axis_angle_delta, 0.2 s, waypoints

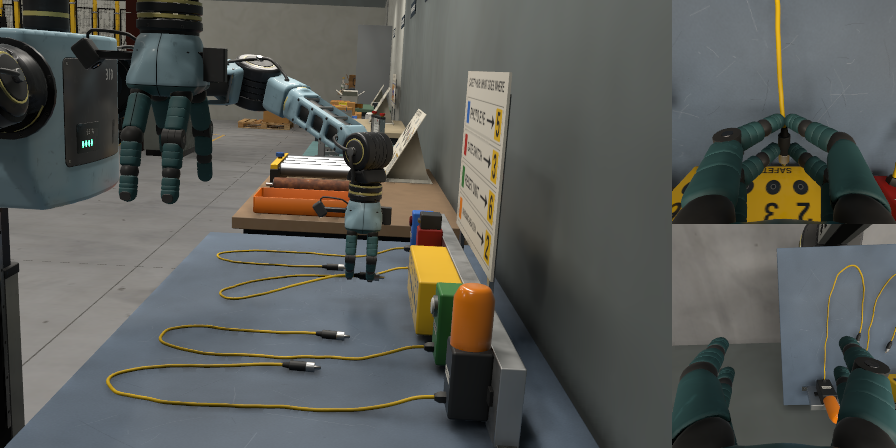R 328 -347 317, 0 0 -100, 0 100 0, 112, tips 19 -66 131, 19 66 131, -19 66 131, -19 -66 131. L 505 250 65, -1 0 -100, -2 100 0, 0, tips 19 8 129, 19 -7 129, -19 -11 130, -19 12 130. Base. Camera 527 -1040 427, -5 98 -21, 100 6 4

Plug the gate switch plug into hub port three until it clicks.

right position: 0.0 0.0 0.0; rotation: 0.69 -0.72 0.03 0.1
left position: 3.1 -1.2 -0.5; rotation: -0.39 -0.84 0.38 0.8; thumb: 0.0 -2.4 -1.5; index: 0.0 3.5 -2.7; middle: 0.0 3.9 -2.9; ring: 0.0 -3.9 -2.8
base: 0.0 0.0 0.0
